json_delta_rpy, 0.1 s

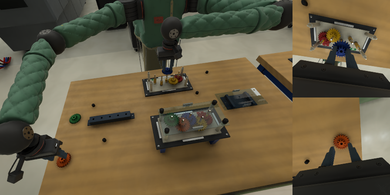R 924 -649 51, -1 0 -100, -4 -100 0, 40. L 597 -108 118, 0 0 -100, -9 -100 0, 27. Camera 1127 -302 587, -61 8 -79, 19 98 -5

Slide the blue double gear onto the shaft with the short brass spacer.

{"right": {"position": {"x": 0.1, "y": 0.1, "z": 0.0}}, "left": {"position": {"x": 0.0, "y": 0.1, "z": 0.0}, "grip": 0.01}}
